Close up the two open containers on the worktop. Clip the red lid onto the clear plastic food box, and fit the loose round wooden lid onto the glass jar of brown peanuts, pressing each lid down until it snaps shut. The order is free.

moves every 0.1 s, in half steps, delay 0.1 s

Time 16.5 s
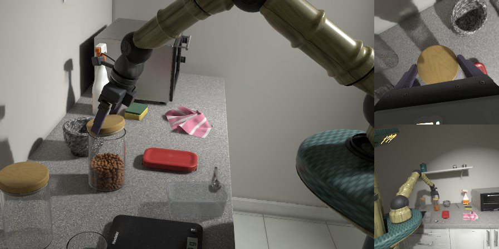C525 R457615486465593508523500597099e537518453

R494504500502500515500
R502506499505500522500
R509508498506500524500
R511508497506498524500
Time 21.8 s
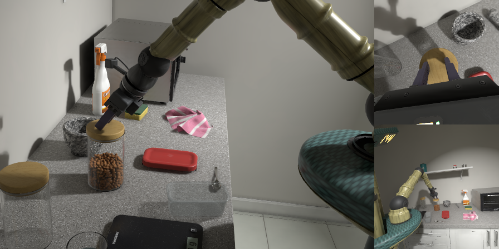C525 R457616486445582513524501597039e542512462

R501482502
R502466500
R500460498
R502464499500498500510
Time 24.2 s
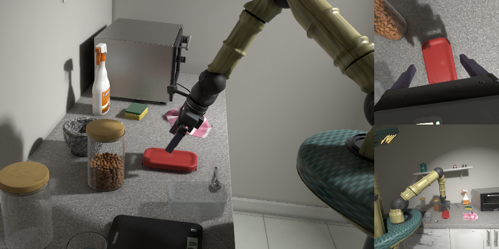C525 R501641519454589503505500600110e569522514

hold
R499500496
R499504498
R500518500
R501532502
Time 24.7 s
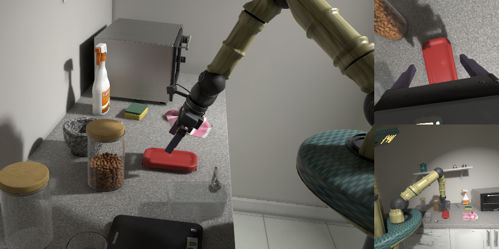C525 R501643519454589503505500600110e568523514

R501546504500498500500
R501554502e489548520
R502554500
R500544500
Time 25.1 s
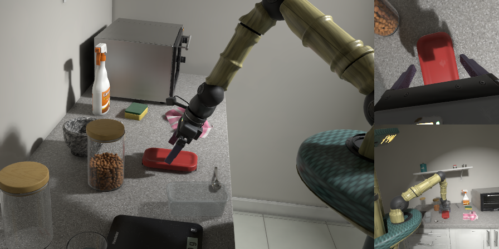C525 R501654520454589502504500600110e566533519

R502532500
R504518499
R500508500
R496504499
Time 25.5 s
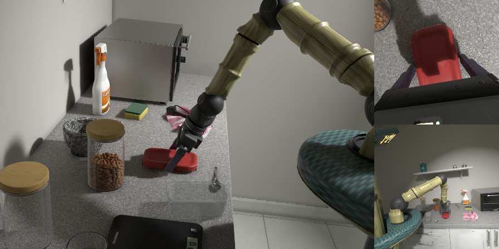C525 R502659520454589503505500600110e566537520

hold
R500498498
hold
hold
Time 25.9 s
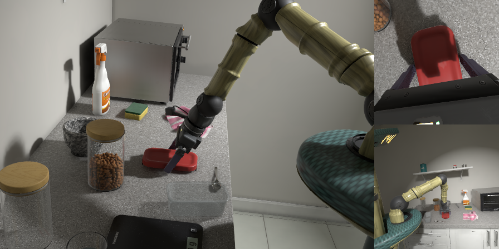C525 R501659520454589502504500600110e566537520

hold
hold
R504498501
hold
hold
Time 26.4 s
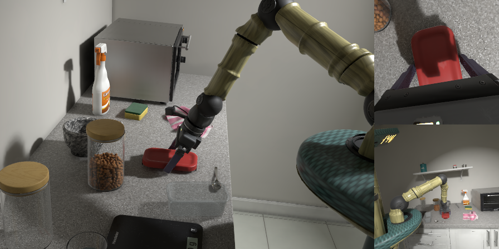C525 R502659520454589502505500600110e566537520

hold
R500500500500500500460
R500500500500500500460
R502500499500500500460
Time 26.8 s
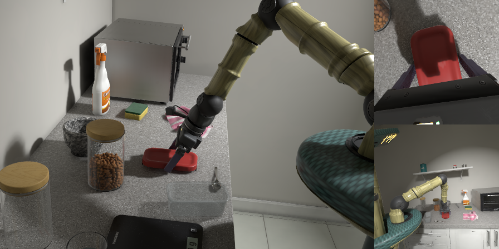C525 R501659520454589502504500600097e566537520

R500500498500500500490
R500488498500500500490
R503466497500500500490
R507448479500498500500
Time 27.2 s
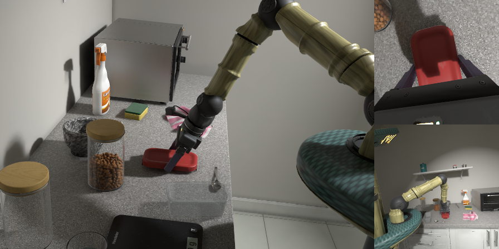C525 R502657519454589502504500600097e566534519

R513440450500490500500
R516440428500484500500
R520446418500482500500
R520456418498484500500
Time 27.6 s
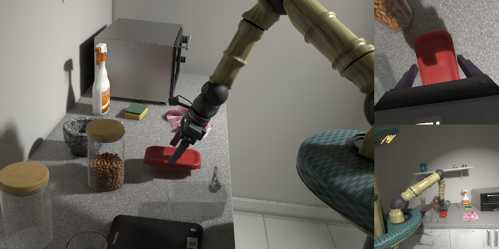C525 R505645508454589499496499600098e569522514

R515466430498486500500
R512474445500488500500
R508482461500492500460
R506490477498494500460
